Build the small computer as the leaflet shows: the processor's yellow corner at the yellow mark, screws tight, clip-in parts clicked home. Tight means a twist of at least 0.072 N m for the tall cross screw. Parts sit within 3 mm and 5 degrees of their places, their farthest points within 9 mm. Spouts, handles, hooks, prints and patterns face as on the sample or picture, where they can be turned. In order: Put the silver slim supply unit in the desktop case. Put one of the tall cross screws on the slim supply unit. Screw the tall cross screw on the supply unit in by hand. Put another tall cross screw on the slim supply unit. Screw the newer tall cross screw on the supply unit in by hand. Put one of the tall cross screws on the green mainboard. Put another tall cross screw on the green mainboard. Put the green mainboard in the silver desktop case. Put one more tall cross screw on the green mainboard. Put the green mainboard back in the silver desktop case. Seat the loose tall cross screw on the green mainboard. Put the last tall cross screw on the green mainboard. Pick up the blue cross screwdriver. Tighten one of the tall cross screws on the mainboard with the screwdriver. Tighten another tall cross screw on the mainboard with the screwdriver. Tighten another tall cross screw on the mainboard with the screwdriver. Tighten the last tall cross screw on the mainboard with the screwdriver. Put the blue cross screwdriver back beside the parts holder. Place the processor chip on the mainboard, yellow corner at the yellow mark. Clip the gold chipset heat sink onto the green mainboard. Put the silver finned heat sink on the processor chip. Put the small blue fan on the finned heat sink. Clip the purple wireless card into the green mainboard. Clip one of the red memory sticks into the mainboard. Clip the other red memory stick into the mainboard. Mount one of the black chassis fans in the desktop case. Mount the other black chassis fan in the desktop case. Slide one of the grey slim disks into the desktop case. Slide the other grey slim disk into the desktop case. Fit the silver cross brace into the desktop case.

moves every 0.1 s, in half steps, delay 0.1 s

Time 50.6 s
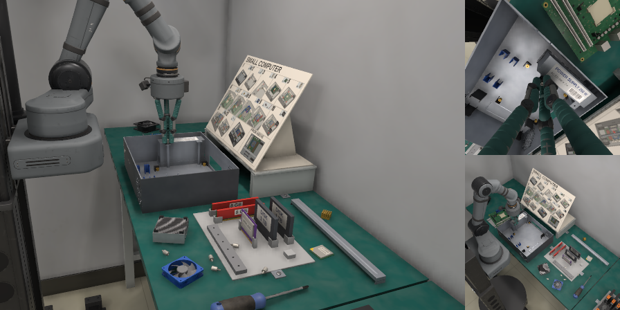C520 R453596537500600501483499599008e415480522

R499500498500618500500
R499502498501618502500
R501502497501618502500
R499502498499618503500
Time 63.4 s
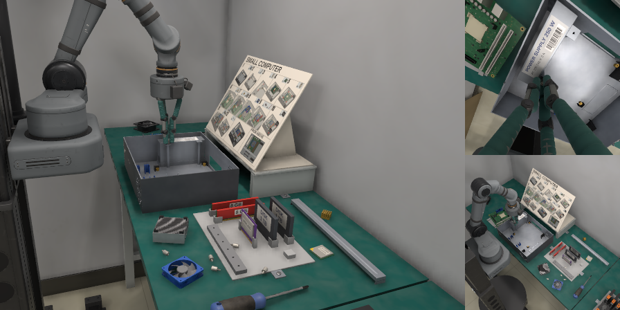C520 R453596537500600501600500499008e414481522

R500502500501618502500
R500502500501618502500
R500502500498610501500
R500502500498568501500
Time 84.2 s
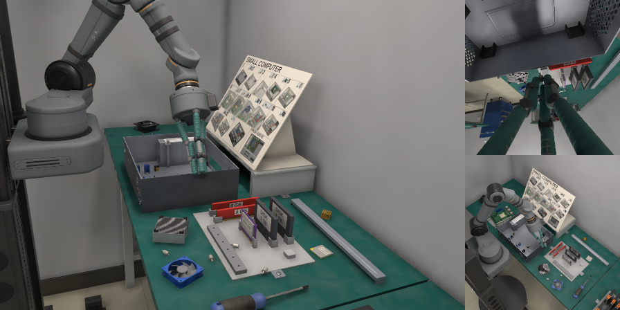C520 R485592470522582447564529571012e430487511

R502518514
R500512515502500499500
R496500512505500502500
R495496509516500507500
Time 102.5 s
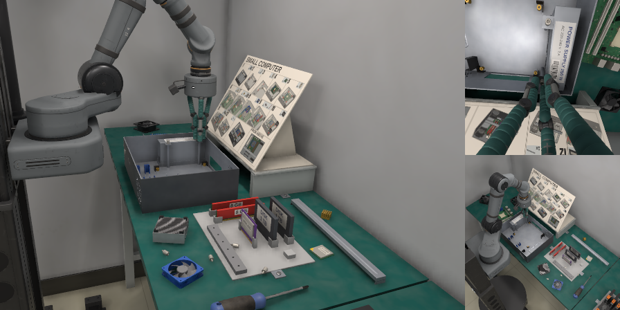C520 R477596546500600500403500524013e439482525

R500500500500388500500
R500500500500386500500e506498498
R500500500500386500500
R499500503500386500500
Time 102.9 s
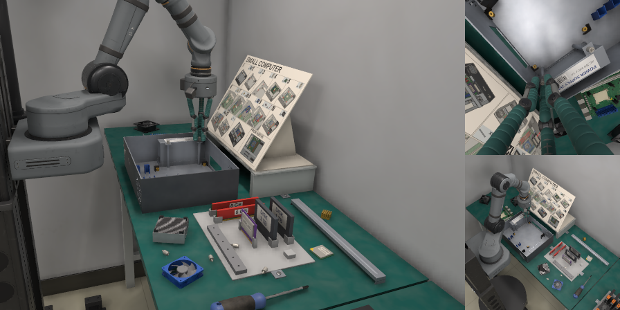C520 R477596546500600500417500444013e441482524

R500500500500386500500
R502500499500394500500
R500500500500434500500
R500500500500476500500
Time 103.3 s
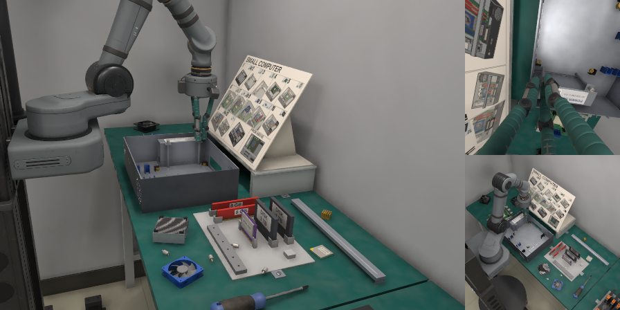C520 R477596546500600500481500402013e443481523

hold
R500500500
R500500500500508500494
R500500500500546500500
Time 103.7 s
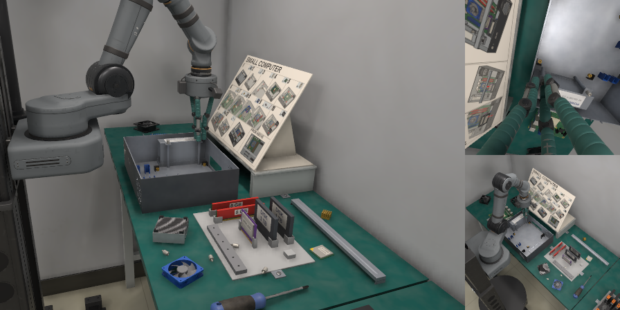C520 R477596546500600500484500401013e443481522

R500500500500588500500
R501500502500610500500
R501500502500614500500
R501500502500612500500
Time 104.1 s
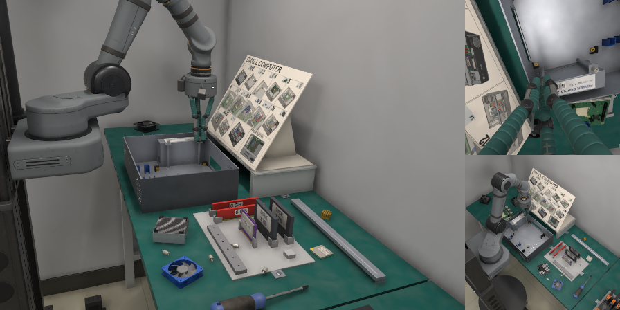C520 R477596546500600500428500430008e442481523

R501500502500612500500e486506512
R500500500500614500500
R500500500500614500500
R500500500500612500500
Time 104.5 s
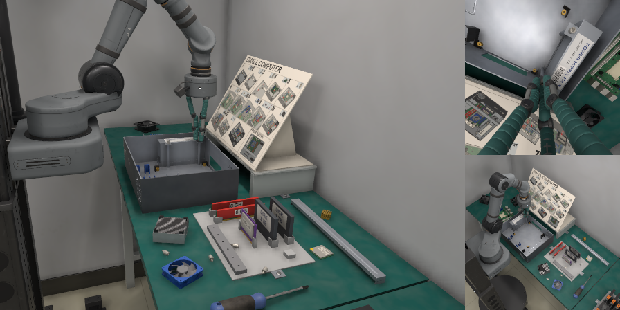C520 R477596546500600500400500506008e440482525

R500500500500612500500
R500500500500612500500
R500500500500614500500
R500500500500614500500
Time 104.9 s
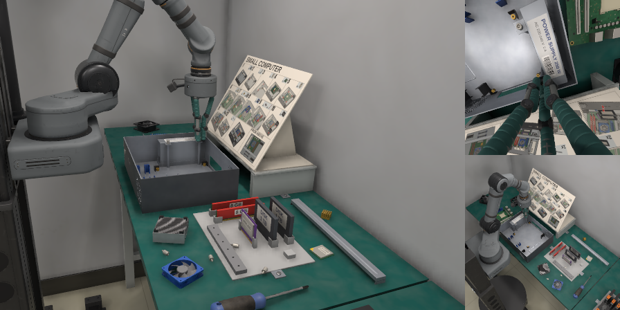C520 R477596546500600499437500578008e438483527

R500500500502612499500
R500500500502612499500
R500500500500614500500
R500500500500614500500
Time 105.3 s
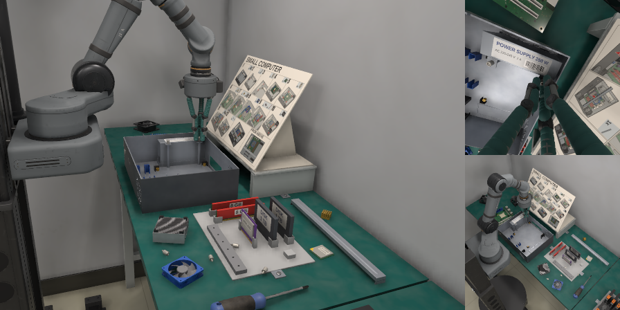C520 R477596546500600500516500599008e437484527

R500500500500614500500
R500500500500612500500
R500500500500612500500
R500500500500612500500
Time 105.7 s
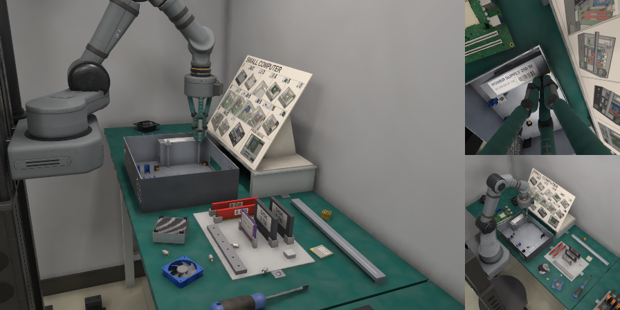C520 R477596546500600499584500555008e436485528

R500500500500614500500
R500500500502614499500e490510502
R500500500502612499500
R500500500500612500500
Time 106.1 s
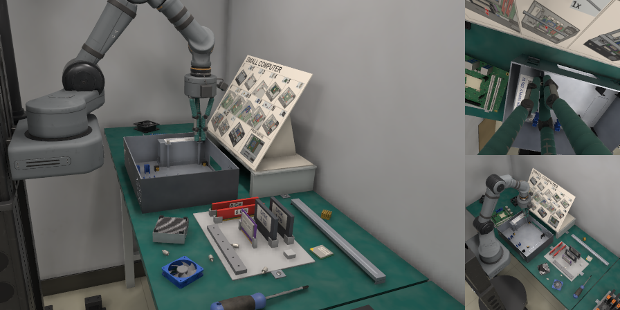C520 R477596546500600500597500474008e434486528

R500500500501606502500
R500500500500568500500
hold
hold
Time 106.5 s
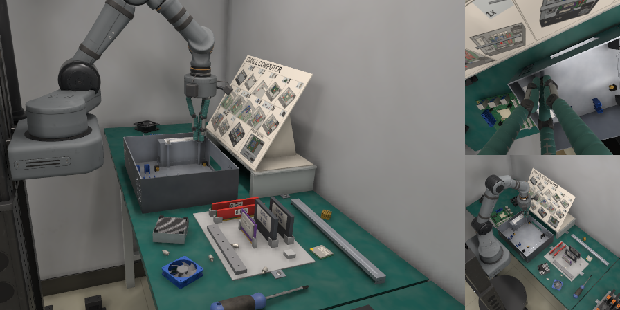C520 R477596546500600500565500424008e433487529

hold
R500500500500454500505
R500500500500408500500
R500500500500388500500
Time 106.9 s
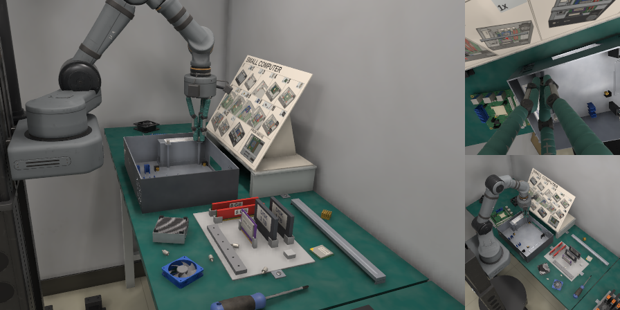C520 R477596547500600500580500440012e434487529

R500500500500386500500
R502500499500386500500
R500500500500386500500
R500500500500388500500
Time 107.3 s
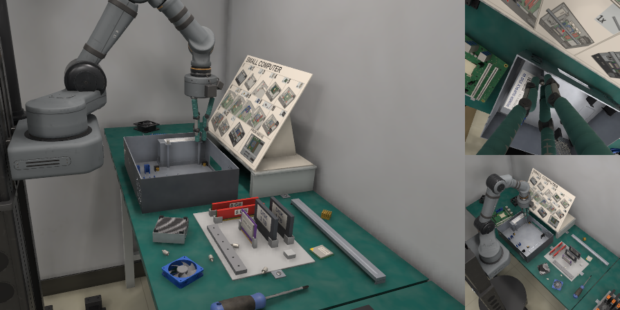C520 R477596546500600500598500519014e435486528

R500500500500388500500
R500500500500386500500
R500500500500386500500e500498500
R500500500500388500500
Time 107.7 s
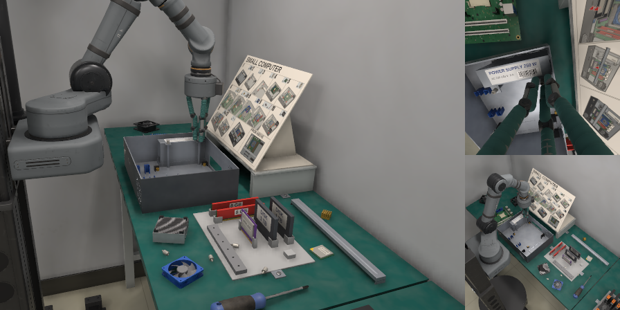C520 R477596546500600500551500586014e436485528

R498498501500388500500
R500500500500386500500
R502500499500386500500
R500500500500388500500
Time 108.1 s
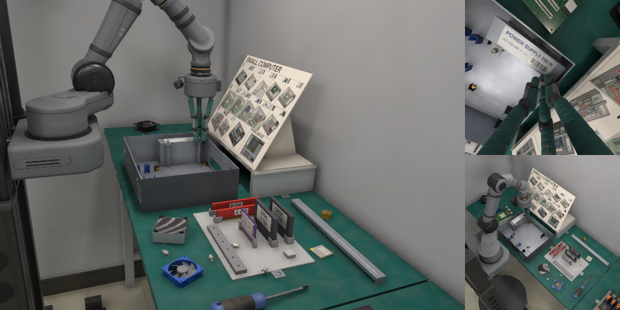C520 R477596546500600500471500596014e437484527

R500500500500388500500
R500500500500388500500
R500500500500386500500
R500500500500386500500
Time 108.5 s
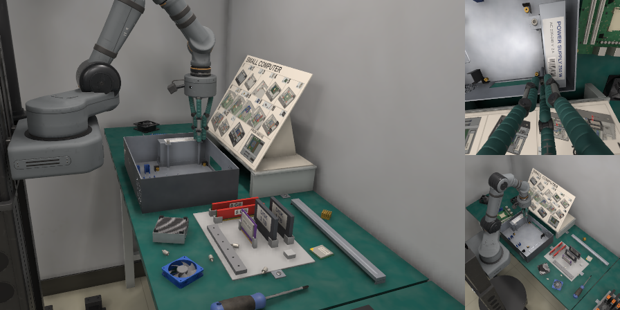C520 R477596546500600500410500543014e439483526

R500500500500388500500
R500500500500388500500
R500500500500386500500e505498496
R500500500500386500500
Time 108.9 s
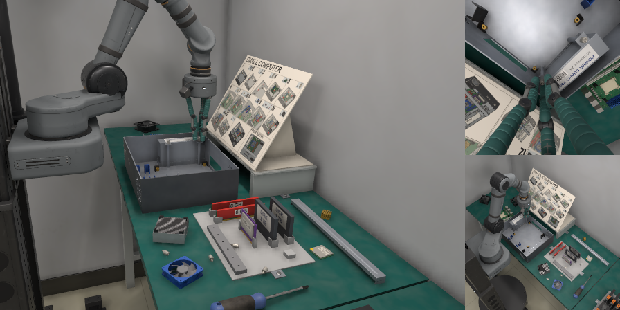C520 R477596546500600500408500462014e441482524

R499498503500388500500
R501500502500388500500
R502500499500394500500
R500500500500434500500
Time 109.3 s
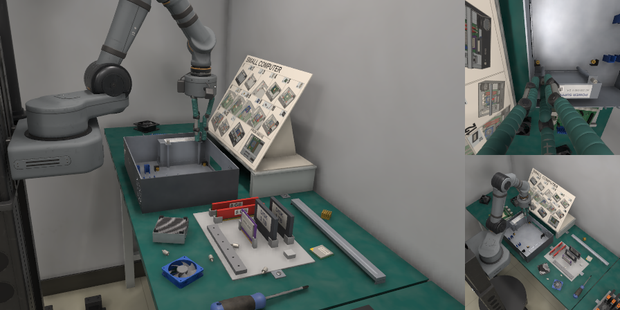C520 R477596546500600500466500406014e442481523

R500500500500476500500
hold
R500500500
R500500500500508500494
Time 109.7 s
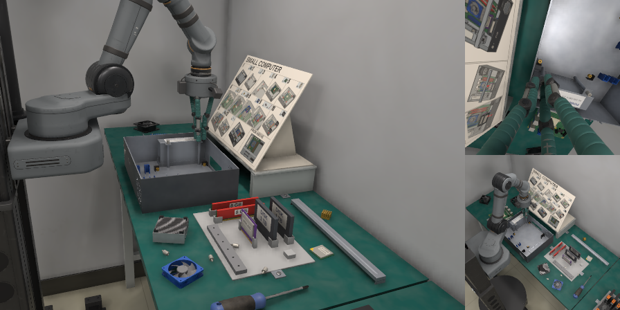C520 R477596546500600500486500401014e443481522

R500500500500546500500
R500500500500588500500
R500500500500610500500
R501500502500614500500
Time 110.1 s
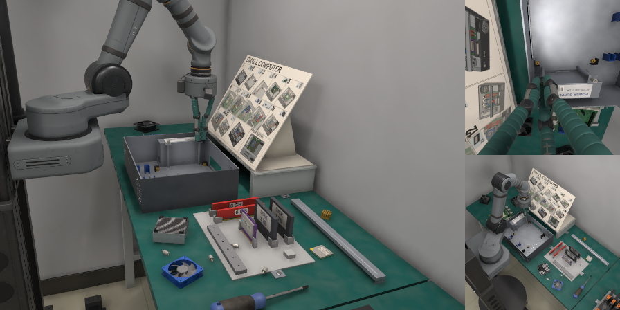C520 R477596546500600500446500416009e442481523

R501500502500614500497
R500500500500612500500e487506512
R500500500500612500500
R500500500500614500500
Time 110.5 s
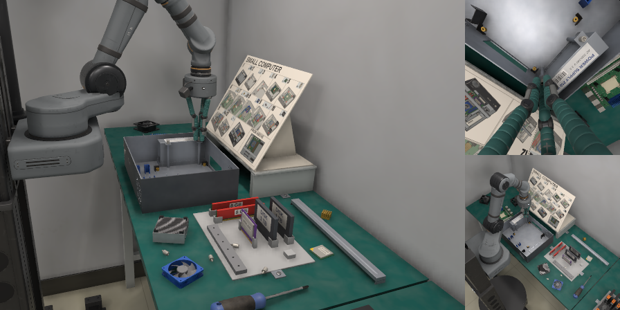C520 R477596546500600500401500484008e440482525

R500500500500614500500
R500500500502614499500
R500500500502612499500
R500500500501612502500
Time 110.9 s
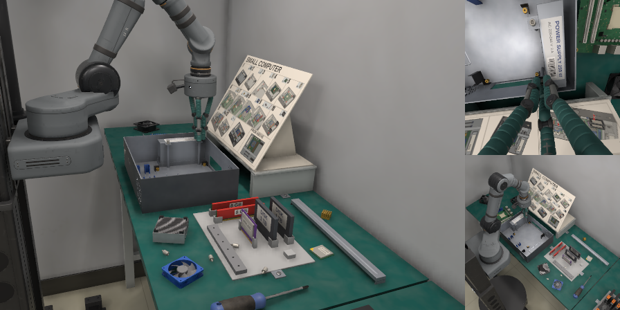C520 R477596546500600500423500563008e439483526

R500500500501612502500
R500500500500614500500
R500500500500614500500
R500500500500614500500
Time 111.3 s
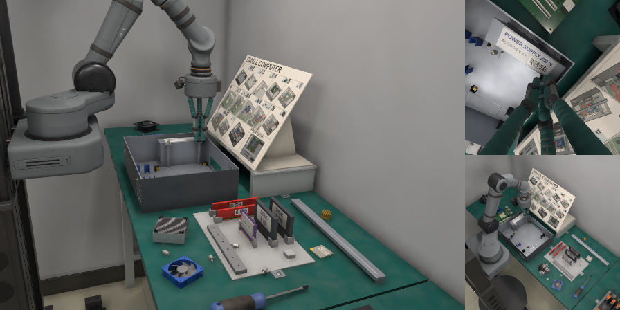C520 R477596546500600499495501600008e438484527

R500500500500614500500
R500500500500612500500
R500500500500612500500
R500500500500614500500e489510504
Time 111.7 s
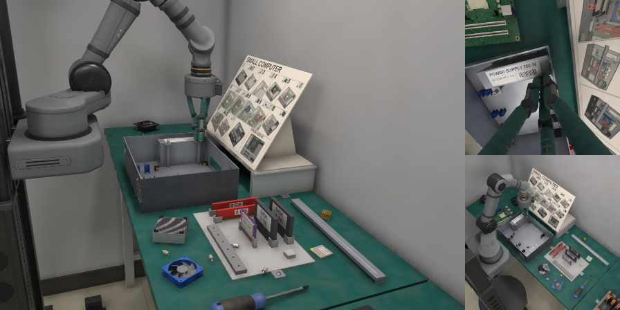C520 R477596546500600500570501571008e436485528

R500500500500614500500
R500500500500612500500
R500500500500612500500
R500500500500614500500
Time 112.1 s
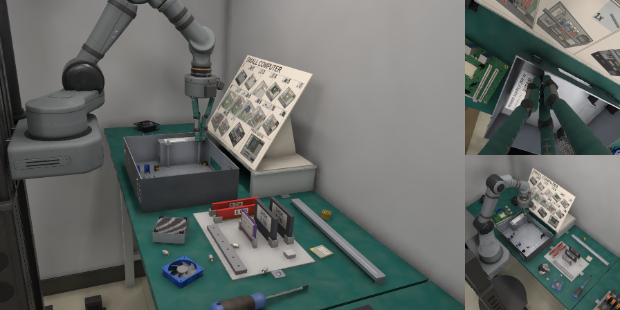C520 R477596546499600500600501495008e435486529

R500500500500614500500
R500500500500606500500
R500500500500566500500
R500500500500524500500
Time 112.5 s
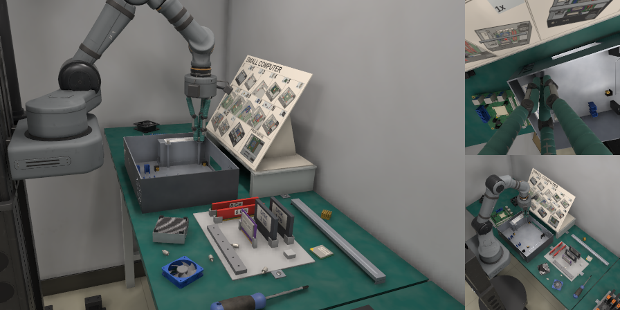C520 R477596547500600500568500426008e434487529

hold
hold
R500500500500452500505
R500500500499406498500
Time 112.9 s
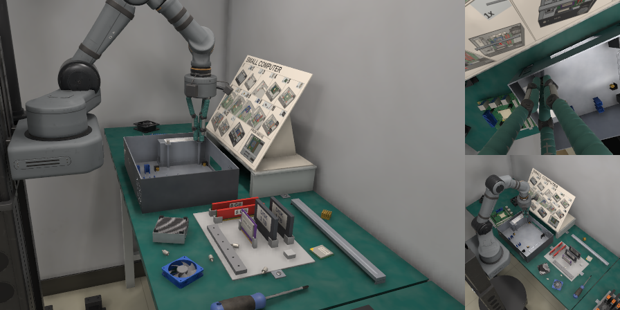C520 R477596547500600500567500426008e434487529

R500500500499388498500
R500500500500388500500
R502500499500388500500
R500500500500388500500
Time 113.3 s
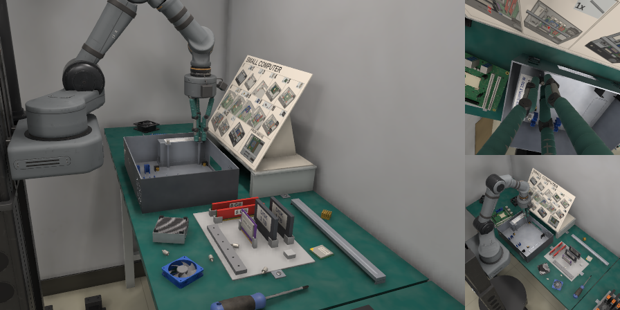C520 R477596546500600500600500498013e435486528

R498500501500386500500
R500500500500386500500e500500500
R502500499500388500500
R500498500500388500500
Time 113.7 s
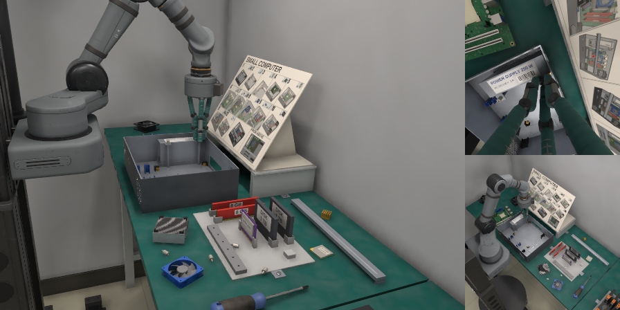C520 R477596546500600500568500573013e436485528

R500500500500388500500
R500500500500386500500
R498500501500386500500
R500500500500388500500
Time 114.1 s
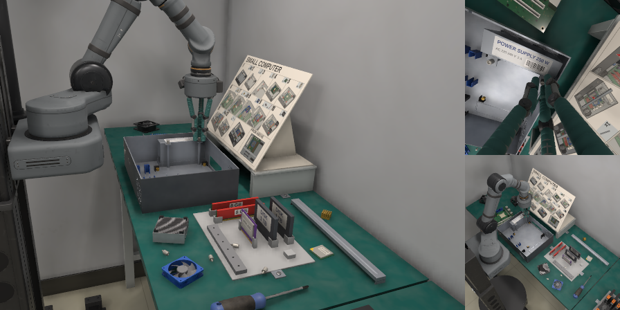C520 R477596546500600500492500600013e437484528

R500500500500388500500
R500500500500388500500
R500500500500386500500
R500498500500386500500
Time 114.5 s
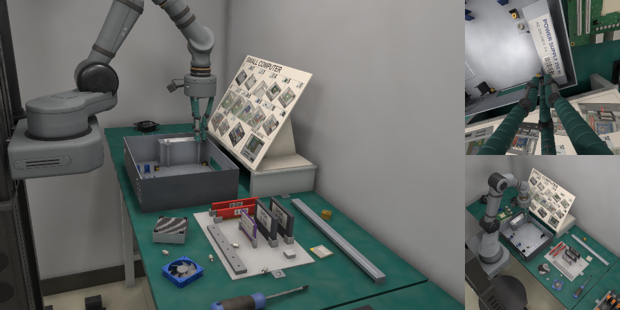C520 R477596546500600500421500561013e438483527

R500500500500388500500
R501500502500388500500
R500500500500386500500
R500500500500386500500
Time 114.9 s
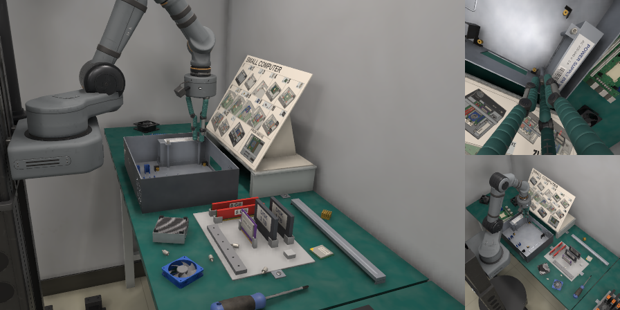C520 R477596547500600500402500482013e440482525

R500500500500388500500e505498496
R501500502500388500500
R499500503500388500500
R500500500500394500500
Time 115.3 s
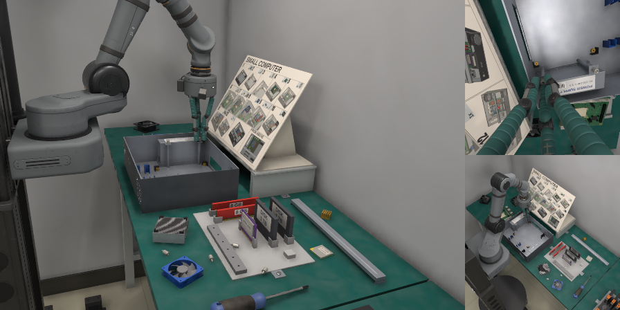C520 R477596547500600500447500415013e441481524

R501500497500434500500
R500500500500476500500
hold
hold
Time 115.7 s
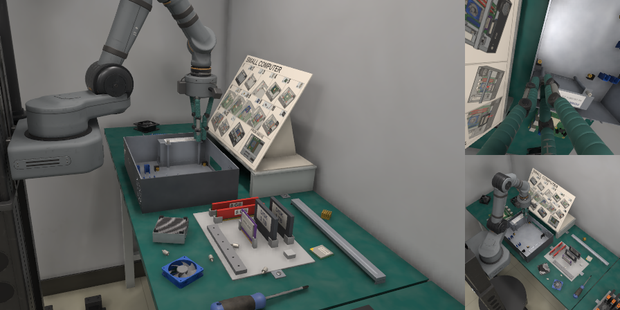C520 R477596546500600500485500401013e443481523

R500500500500546500494
R499500498500594500500
R500500500500612500500
R501498502500612500500
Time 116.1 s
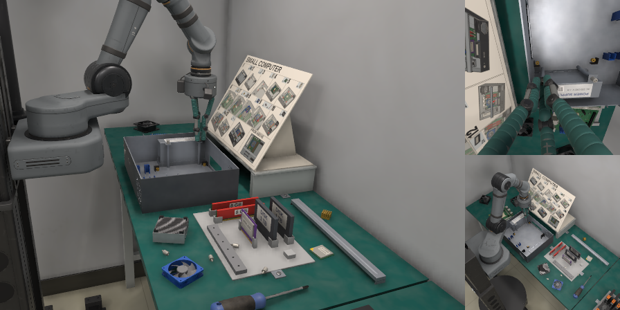C520 R477596546500600500444500417009e442481523

R501498502500614500500
R501498502500614500500
R500500500500614500500e487506510
R500500500502614499500
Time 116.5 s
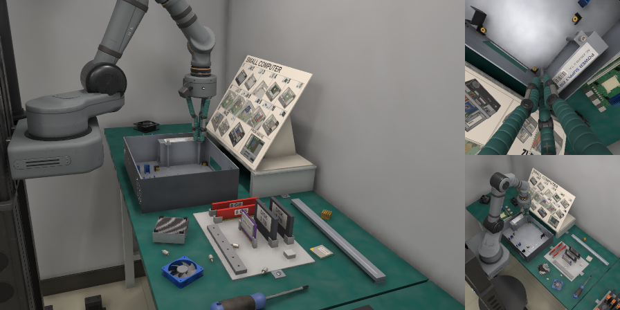C520 R477596546500600499401500486008e441482525

R500500500502612499500
R500500500501612502500
R500500500501612502500
R500500500500614500500
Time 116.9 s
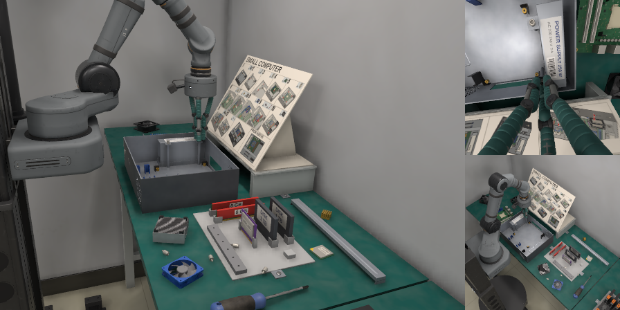C520 R477596546500600500423500564008e439483526

R500500500500614500500
R500500500500614500500
R500500500500612500500
R500500500500612500500
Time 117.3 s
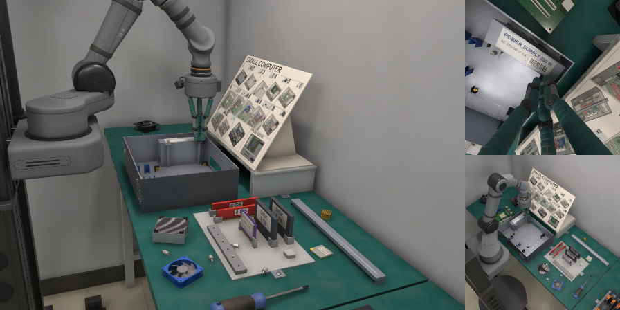C520 R477596546500600500496500600008e437484527

R500500500500612500500
R500500500500614500500
R500500500500614500500
R500500500500612500500
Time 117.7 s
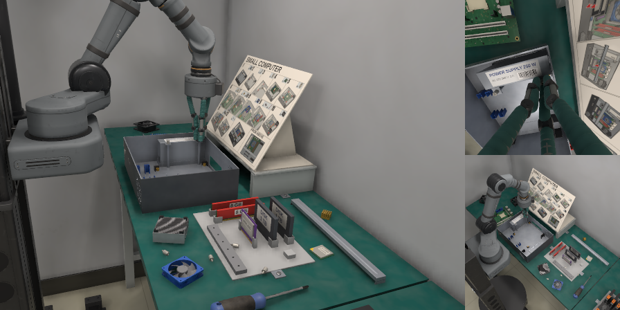C520 R477596546500600499571501570008e436485528

R500500500500614500500
R500500500500614500500
R500500500500612500500e488508503
R500500500500612500500
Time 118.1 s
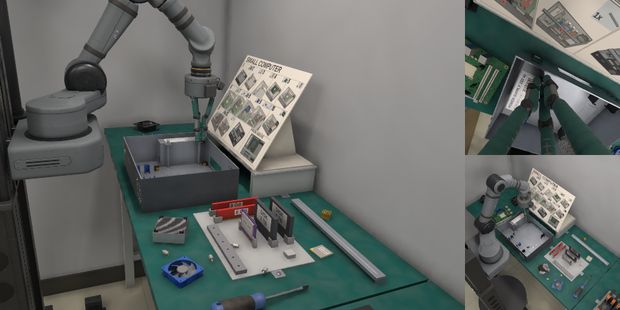C520 R477596546500600500600500494008e435486528

R500500500500614500500
R500500500500606500500
R500500500500566500500
R500500500500524500500
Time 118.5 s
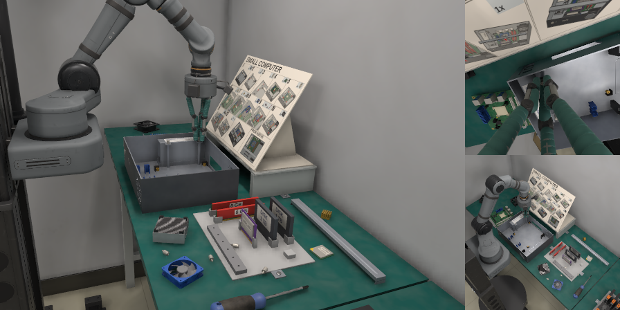C520 R477596547500600500567500426008e434487529

hold
hold
R500500500500452500505
R500500500499406498500
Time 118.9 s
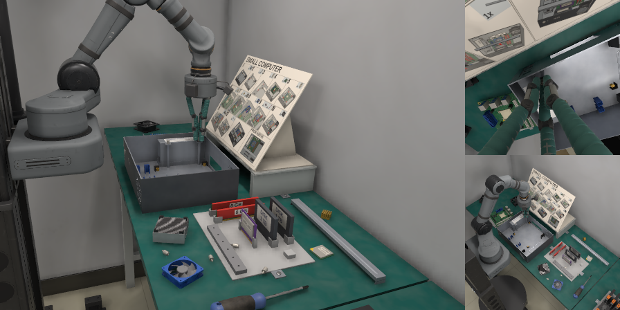C520 R477596546500600500567500425008e434488529

R500500500499388498500
R500500500500388500500
R500500500500388500500
R502500499500386500500
